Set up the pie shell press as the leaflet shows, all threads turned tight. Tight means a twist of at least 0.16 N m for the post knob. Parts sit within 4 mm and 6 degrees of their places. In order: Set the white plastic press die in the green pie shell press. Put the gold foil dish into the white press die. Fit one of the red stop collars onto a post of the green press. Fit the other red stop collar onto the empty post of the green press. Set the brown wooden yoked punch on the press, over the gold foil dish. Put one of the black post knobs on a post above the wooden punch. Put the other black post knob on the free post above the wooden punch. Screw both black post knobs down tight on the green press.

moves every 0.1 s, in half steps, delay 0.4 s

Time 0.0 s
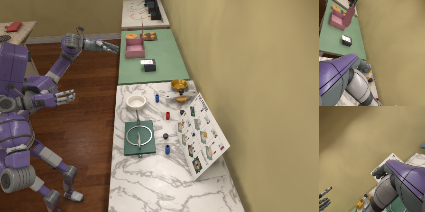C541 R386649449538521590593495463096t515488623i521606624m504606625r487607622e361689360 L433640533593526475485465407096t515512623i521394624m504394625r487393622e351667567

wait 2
L503502493497504499500
L506506484493510500500
L509508474488516501500
L511510463483522500500
L512512450477528499500
L511512442470532499500
L507508432466538499500
L501502424457542498500
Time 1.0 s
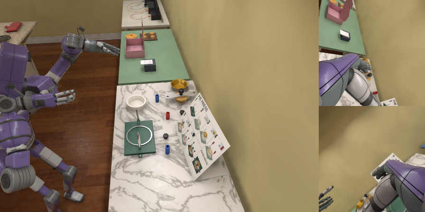C541 R386649449538521590593495463096t515488623i521606624m504606625r487607622e361689360 L435642528590524463475458412096t515512623i521394624m504394625r487393622e352669568

L494494417447546497500
L483482415438550499500
L473466419431552499500
L466450429425552501500
L458434446416550502500
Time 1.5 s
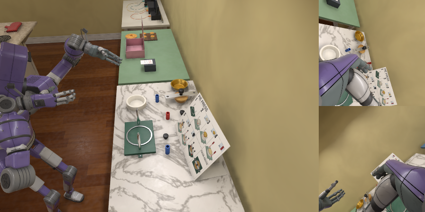C541 R386649449538521590593495463096t515488623i521606624m504606625r487607622e361689360 L435642508572504431450434444096t515512623i521394624m504394625r487393622e354675568

L454420469409548505500
L454408493399548509500
L460404523393546513500
L470406555385546521500
L487422580384544529500
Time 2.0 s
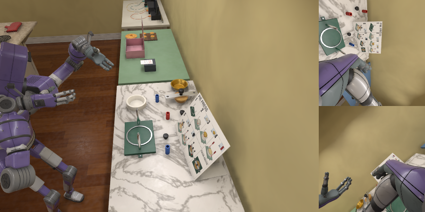C541 R386649449538521590593495463096t515488623i521606624m504606625r487607622e361689360 L425626492539449423441422522096t515512623i521394624m504394625r487393622e355684569

L507444598384542539500
L528474600388542546500
L549508595394540554500e499538496
L566540581403538560500e499532496
L579570565410538567500e499530496
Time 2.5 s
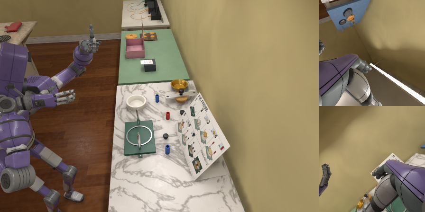C541 R386649449538521590593495463096t515488623i521606624m504606625r487607622e361689360 L420603508536408486475477594096t515512623i521394624m504394625r487393622e356696568

L581594544415536571500e499528496
L576614523423532572500e498524494
L568632504429530576500e498524494
L557642487437528578500e500522493
L541648474444526577500e498520497
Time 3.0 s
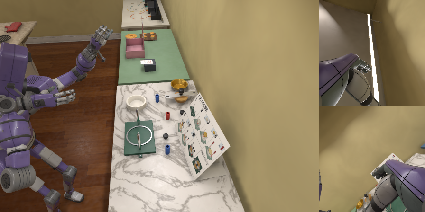C541 R386649449538521590593495463096t515488623i521606624m504606625r487607622e361689360 L435613528576443532498547588096t515512623i521394624m504394625r487393622e357703567

L525650463451524577500e498518497
L507644457459520574500e498516497
L490634451464520571500e498514494
L478624450471518566500e498514497
L468614449477518562500e496512498
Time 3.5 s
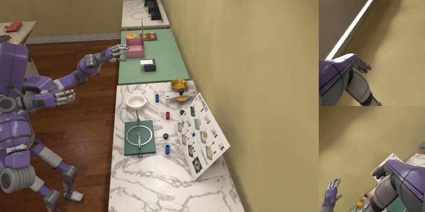C541 R386649449538521590593495463096t515488623i521606624m504606625r487607622e361689360 L451656525594528519466581549096t515512623i521394624m504394625r487393622e356711566

L459598455483516556500e496510498
L457582459485514549500e498508497
L459568465488512542500e499506498
L465552473491510536500e500504500
L470538482494508526500e499506498
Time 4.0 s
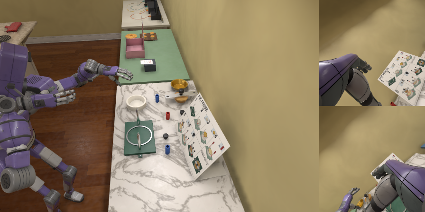C541 R386649449538521590593495463096t515488623i521606624m504606625r487607622e361689360 L444688512565576493431562538096t515512623i521394624m504394625r487393622e355714565

L478526486496506519500
L486514490498504511500
L495506496
hold
hold
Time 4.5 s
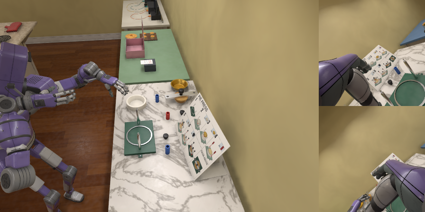C541 R386649449538521590593495463096t515488623i521606624m504606625r487607622e361689360 L435702505540590482419544540096t515512623i521394624m504394625r487393622e355716564

hold
R500494500e497492495 L500494500
R498480501e488470489 L498478501e500482500
R496462501499500498500e480446485 L498458501e498464501
R494446502e475434485 L498444501501500497500e497448502
R496440501e476432490 L500440500e496440505
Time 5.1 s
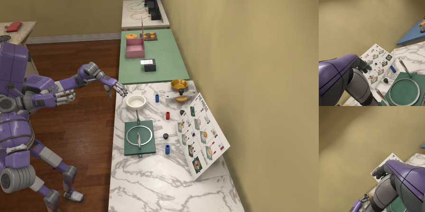C541 R386649449538521590593495463096t515488623i521606624m504606625r487607622e360689360 L434702504538591481419542540096t515512623i521394624m504394625r487393622e355716564

R498444501500500500500e477440491 L500444500e496440505
R502454499e477450491 L500452500e495446503
R503464498e474462491 L500466500e491454501
R507488495501500502500e476482490 L502490499499500503500e487472499
R506500498501500502500 L503502498
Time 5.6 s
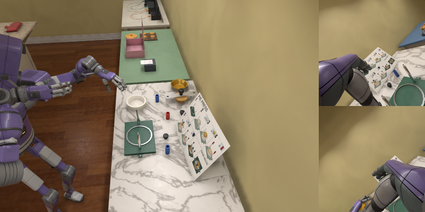C541 R385636449538521590593494463096t515488623i521606624m504606625r487607622e355673357 L434689504539590481419543540096t515512623i521394624m504394625r487393622e355703565

L503508501
hold
hold
hold
B500501500
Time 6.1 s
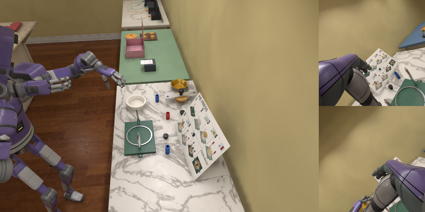C541 R386632449538521590593495463096t515488623i521606624m504606625r487607622e351668355 L434686504538591481419542540096t515512623i521394624m504394625r487393622e353697565

R500500500 B502504501
L500498500 B504508502
B506512504
B507516505
B509520506
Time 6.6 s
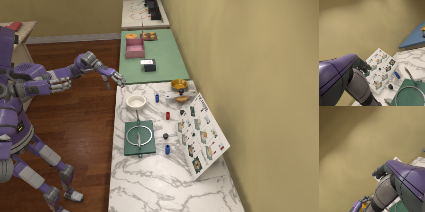C541 R386632449538521590593495463096t515488623i521606624m504606625r487607622e351668355 L434685504538591481419543540096t515512623i521394624m504394625r487393622e353697565

B510524506
B512527507
B513530508
B515532509
B516535510
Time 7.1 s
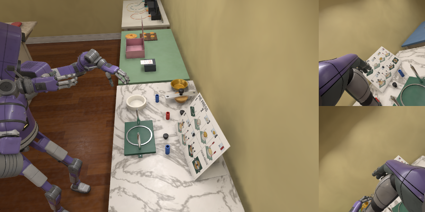C541 R392632457536521591593495464096t515488623i521606624m504606625r487607622e357668361 L439685513538590482418543539096t515512623i521394624m504394625r487393622e356696571

B516537511
B517539511
B517540511
B518541511
B518541512
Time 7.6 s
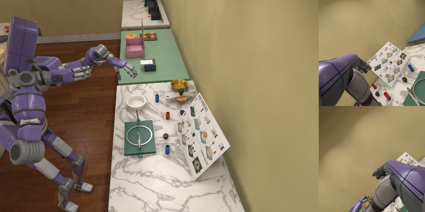C541 R404632473533521592594495467096t515488623i521606624m504606625r487607622e371668376 L449685530539590483417543536096t515512623i521394624m504394625r487393622e364696585

B519542512
B518541511
B518540511
B517538511
B516537511
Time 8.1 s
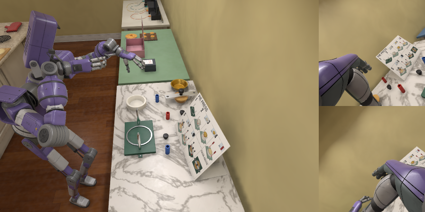C541 R418632495530521593596495471096t515488623i521606624m504606625r487607622e389668396 L461685554540590484416543533096t515512623i521394624m504394625r487393622e374696605

B515535510
B514532509
B513530508
B512527507
B511523506
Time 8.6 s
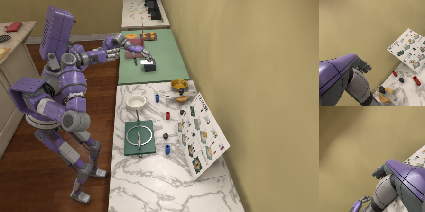C541 R432632518526521594597495475096t515488623i521606624m504606625r487607622e409668420 L472685579540591486414543529096t515512623i521394624m504394625r487393622e384696628

B509519506
B507515505
B505512503
B503508502
hold
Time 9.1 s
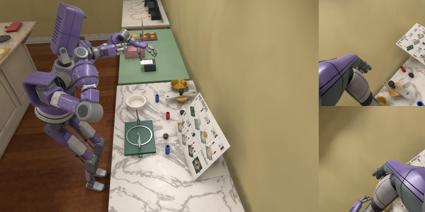C541 R440632532523521595597495477096t515488623i521606624m504606625r487607622e419668434 L478685594540590487414543527096t515512623i521394624m504394625r487393622e389696641

hold
hold
hold
hold
hold
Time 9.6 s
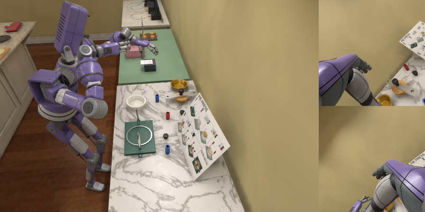C541 R442632536522521595597495478096t515488623i521606624m504606625r487607622e422668437 L480685598541590487413543526096t515512623i521394624m504394625r487393622e390696645

hold
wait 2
R496502505501498502500
R491504511503492508500e501500502
R485506520506486513500e500498500
R477508526508482519500e500496500
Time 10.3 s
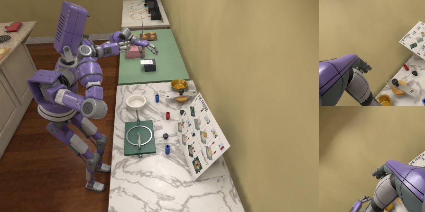C541 R441632535523521595597495478096t515488623i521606624m504606625r487607622e422668437 L480685598541590487413543526096t515512623i521394624m504394625r487393622e390696644

R466510535511476524500e502496503
R457510540513470530500e501496502
R449510542517466539500e501494504
R440504544519464548500e503494505
R433502544521460556500e504496509
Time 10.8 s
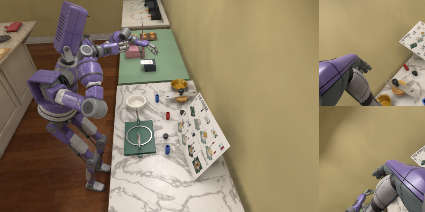C541 R437633540511518598599506488096t515488623i521606624m504606625r487607622e422668438 L480685598541590487413543526096t515512623i521394624m504394625r487393622e390696644

R426492541524458563500e505496507
R422482535527458574500e503496505
R424470528525458582500e504492509
R430456522526458591500e505494507
R441444514527460598500e504492509
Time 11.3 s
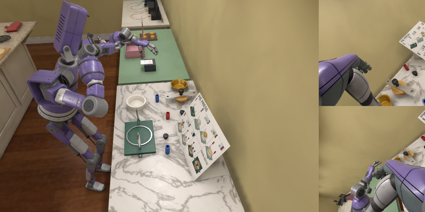C541 R421634551476499597587544522096t515488623i521606624m504606625r487607622e423666439 L480685598541590487413543526096t515512623i521394624m504394625r487393622e390696644

R458432507526462608500e504492509
R478422500527464617500e506500508
R510414490534466620500e506510508
R545414481540472621500e506520508
R577432474538478622500
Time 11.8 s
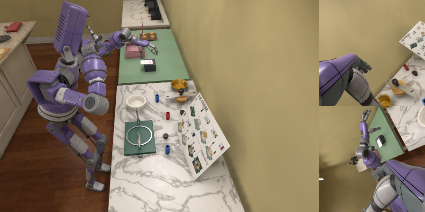C541 R403621556464451579519579558096t515488623i521606624m504606625r487607622e424664441 L480685598541590487413543526096t515512623i521394624m504394625r487393622e390696644

R583460477529480623500
R576492484516480618500e495506489
R574516491510480617500e493498486
R575536497506482615500e493498486
R572552499504486611500e492496488
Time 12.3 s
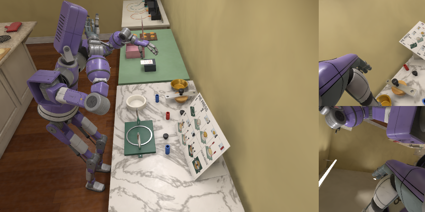C541 R413601551521420556435532569096t515488623i521606624m504606625r487607622e425667443 L480685598541590487413543526096t515512623i521394624m504394625r487393622e390696644

R570566500502492608500e493496490
R562582498499496605500
R552594498498500603500
R540600494495504595500
R529602492494508589500
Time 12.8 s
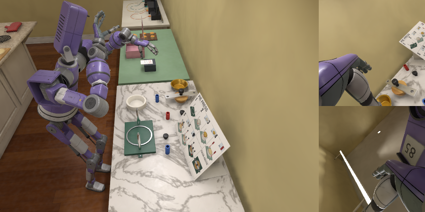C541 R433608550571463559430460559096t515488623i521606624m504606625r487607622e423667440 L480685598541590487414543526096t515512623i521394624m504394625r487393622e390696644

R516600489491510582500
R504596485491510574500
R498590482491512567500
R492582481490512560500
R488574482489512554500
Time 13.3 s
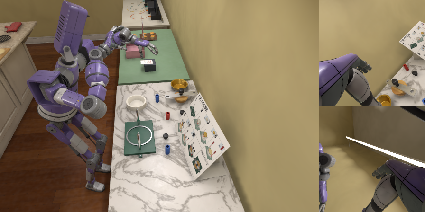C541 R446638549572539557493422562096t515488623i521606624m504606625r487607622e421665436 L480685598541590487413543526096t515512623i521394624m504394625r487393622e390696644

R485562481489510544500
R486550483491508536500
R488538486492506527500
R490526490495506521500
R494514495495504511500
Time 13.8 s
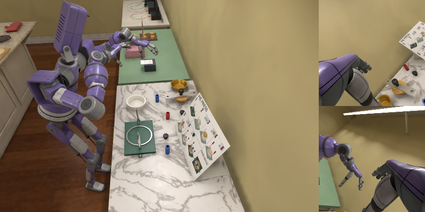C541 R443661544545577546540437567096t515488623i521606624m504606625r487607622e420665435 L480685598541590487413543526096t515512623i521394624m504394625r487393622e390696644

hold
hold
hold
R501520504t500505501i500495501m500495500r500495500
R502544511t500510501i500490501m500489500r500489500
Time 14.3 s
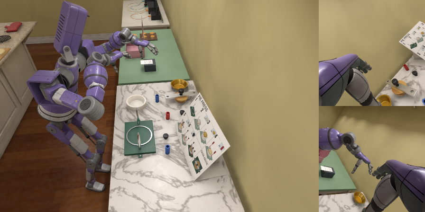C541 R440669541532586539554450568096t515488623i521606624m504606625r487607622e420665434 L480685598541590487413543526096t515512623i521394624m504394625r487393622e390696644

R505572514501498502500t500511501i500488501m500488500r500488500
R510588515t500513500i500488500m500488500r500488500
R510602515t500512500i500489500m500488500r500488500e498574504
R509610513t500512500i500489500m500488500r500488500e492578506
R508610509t500513500i500489500m500488500r500488500e484582501
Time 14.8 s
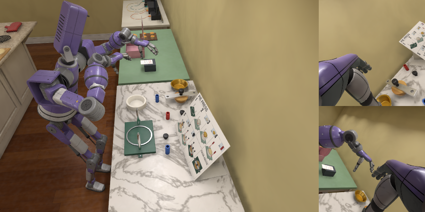C541 R441673542532586539554450568092t515493624i521600625m504601625r488601622e420668435 L480685598541590487413543526096t515512623i521394624m504394625r487393622e390696644

R508616504t500511500i500489500m500488500r500488500e474586498
R504612499t500505500i500498500m500497500r500495500e467580494
R498614494t500507499i500495499m500498499r500495500e457578491
R493614490t500499500i500497500m500498500e450574488
R491612487t500503500i500495500m500495500e447568486
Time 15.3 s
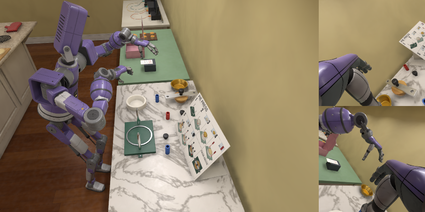C541 R443701546531586540554450568050t515514624i521579626m504580625r488580622e418691436 L480685598541590487413543526096t515512623i521394624m504394625r487393622e390696645

R490608485t501511498i500494499e445562487
R488598486t500501500i500499500m500499500e447554490
R488580489t500505499i500496499m500498499e457540493
R490558492t499496501i500502501m500500501
R495532493m500500501
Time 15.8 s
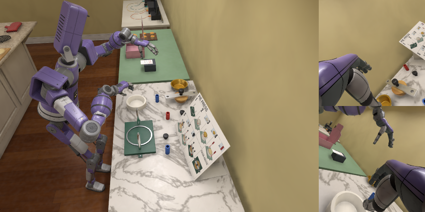C541 R442730544531586540554450568037t515520624i521572625m504573625r488573622e405709432 L480685598541590487413543526096t515512623i521394624m504394625r487393622e390696644

hold
Ri500501500
Rt500499500m500500499
hold
hold
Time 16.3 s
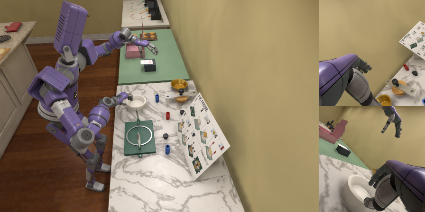C541 R440745541531586540553450568033t515523624i521571625m504572626r488573622e398716431 L480685598541590487413543526096t515512623i521394624m504394625r487393622e390696644

R507518510
R512538518
R511548516
R507546510500502500500
R502544503
R500538500
R500524500
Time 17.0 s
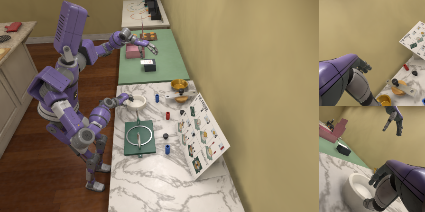C541 R441749543531586540554450568035t515522624i521572626m504572625r488573622e398718433 L480685598541590487413543526096t515512623i521394624m504394625r487393622e390696644

hold
hold
Rt500502500i500497500m500498500r500497500
Rt500505500i500494500m500496500r500495500
Rm500496500r500495500
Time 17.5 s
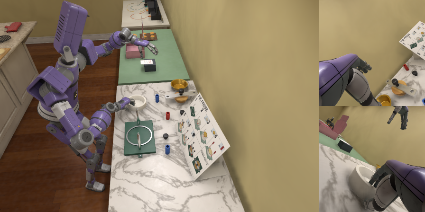C541 R442759544531586540554450567035t515522624i521572626m504572625r488573622e394723436 L480685598541590487413543526096t515512623i521394624m504394625r487393622e390696644

Rt500504500i500494500m500496500r500495500
R500502500t500504500i500494500m500496500r500495500
Rt500504500i500494500m500496500r500495500
Rt500504500i500494500m500496500r500500499
Rt500504500i500500499m500496500r500501500
Rt500499500i500500499m500496500
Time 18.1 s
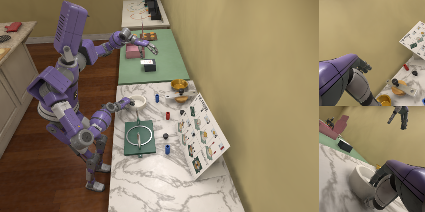C541 R442759544531586540554450567024t515527624i521565626m504567625r488566622e394723436 L480685598541590487413543526096t515512623i521394624m504394625r487393622e390696644

Rm500496500
R500500500t500507498i500494498m500499499r500498499
Rt502522493i499487496m500496498r500496499
Rt504533486i499481493m500493496r500495499
Rt504534485i499480492m500491496r500495499
Rr501494498
Ri499479492
hold
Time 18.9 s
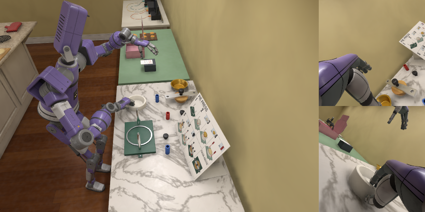C541 R442759544531587539554450567014t515532624i521561625m504561625r487565622e394723436 L480685598541590487413543526096t515512623i521394624m504394625r487393622e390696644

hold
R500500500
R500498500
R502482499
R504462495
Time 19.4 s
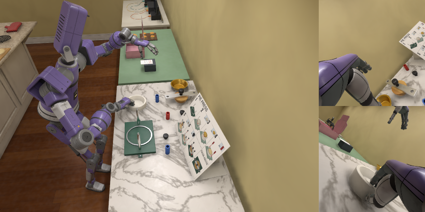C541 R442759544531587539554450568013t515533624i520561625m504561625r488564621e395723436 L480685598541590487413543526096t515512623i521394624m504394625r487393622e390696644

R511444485e522464480
R521436474501502497500e525454473
R530424460501506497500t502531486i500477490m501491496r500497499
R538414449502508499500
R543412443500508500500
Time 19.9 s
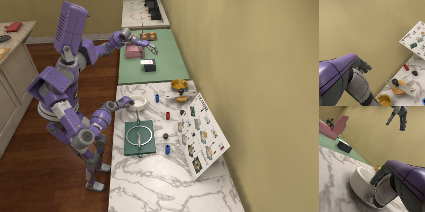C541 R443753543531587539554450568013t516533623i520563626m503561625r488563621e397720434 L480685598541590487413543526096t515512623i521394624m504394625r487393622e390696644

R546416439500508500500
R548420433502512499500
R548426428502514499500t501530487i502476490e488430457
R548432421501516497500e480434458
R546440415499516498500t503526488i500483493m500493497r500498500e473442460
